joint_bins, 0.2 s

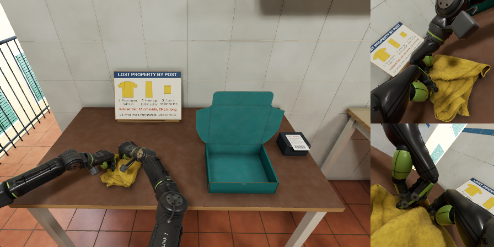R joints 74 11 -75 42 114 -28 -48, 717 18 818, 31 37 -88, 57 67 48, 0, tips 14 49 122, 21 52 126, 3 48 125, -13 47 122, -28 49 109. L joints 76 27 -77 78 60 -48 22, 636 46 823, 15 -10 -98, -82 54 -18, 0, tips 15 -57 117, 21 -43 122, 5 -50 125, -13 -47 122, -27 -49 109. Torso joints 294. Base. Camera -7 -314 1572, 80 1 -60, 1 -100 -1

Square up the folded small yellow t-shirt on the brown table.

128 128 128 128 128 128 128 0 128 128 128 128 128 128 128 128 128 128 128 128 128 128 128 128 128 128 128 128 128 128 1 128 128 128 128 128 128 128 128 128 128 128 128 128 128 128 128 128 128 128
